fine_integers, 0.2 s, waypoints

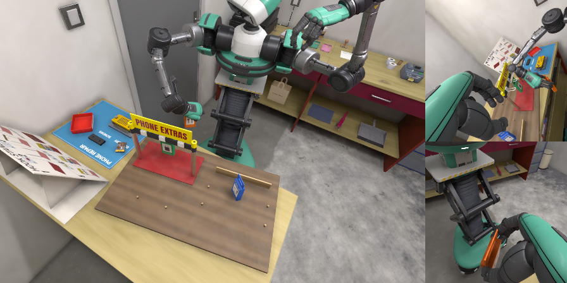R 417 -157 136, -42 -34 -84, -53 85 -8, 47, tips 15 15 124, 24 77 126, 7 77 125, -10 43 56, -22 42 51. L 386 198 520, 12 -24 -96, -47 84 -27, 24, tips 15 -27 125, 24 -66 126, 6 -66 125, -10 -40 66, -21 -39 60. Base. Camera 1121 112 808, -64 -13 -75, -30 95 8
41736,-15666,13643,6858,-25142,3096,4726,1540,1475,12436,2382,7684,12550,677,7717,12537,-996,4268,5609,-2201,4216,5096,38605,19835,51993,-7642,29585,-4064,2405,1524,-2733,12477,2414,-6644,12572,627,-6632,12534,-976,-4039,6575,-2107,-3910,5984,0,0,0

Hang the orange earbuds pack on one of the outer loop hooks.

42348,-16794,13400,3506,-25738,2123,3238,1647,2690,12311,2327,7059,12498,655,7212,12425,-1007,4292,5605,-2150,4174,5124,38620,19844,52000,-7640,29585,-4058,2426,1546,-2655,12480,2416,-6708,12574,624,-6637,12531,-985,-4031,6527,-2146,-3972,5914,-15,-3,-1
